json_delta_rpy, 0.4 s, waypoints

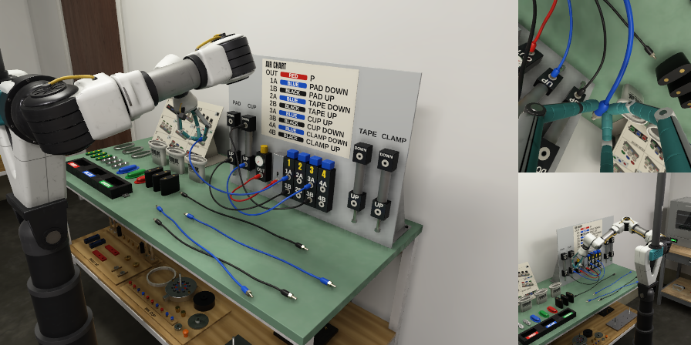R 603 147 241, 45 14 -88, -26 97 2, 8, tips 0 -15 198, 5 7 198, -3 6 198. Base. Camera -223 -933 668, 67 63 -38, 69 -72 1

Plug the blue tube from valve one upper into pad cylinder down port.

{"arm": {"position": {"x": 66.4, "y": -8.5, "z": 47.6}, "rotation": {"roll": -1.0, "pitch": -0.8, "yaw": -12.5}, "thumb": {"thumb_x": 0.0, "thumb_y": 17.1, "thumb_z": -6.0}, "index": {"index_x": -16.3, "index_y": -13.1, "index_z": -8.2}, "middle": {"middle_x": 16.2, "middle_y": -13.1, "middle_z": -8.1}}, "base": {"forward": 0.1, "left": -0.1, "turn_left": 0.0}}
